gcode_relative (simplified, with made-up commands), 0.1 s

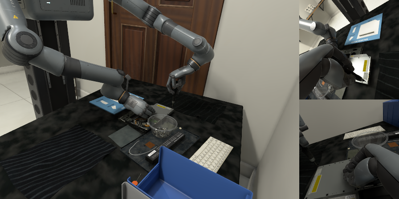R 473 162 533, 25 74 -63, 95 -32 1, 0, tips 17 38 122, 24 50 125, 6 44 71, -13 40 63. L 524 278 621, 2 -7 -100, 74 67 -3, 7, tips 16 -34 123, 24 -57 124, 6 -59 124, -14 -43 56. Base. Camera 883 -468 960, -50 74 -44, 81 59 7

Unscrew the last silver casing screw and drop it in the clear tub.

T2 G91 G1 X-0.8 Y0.3 Z-0.2 A0.3 B-0.1 C11.8 S0.0
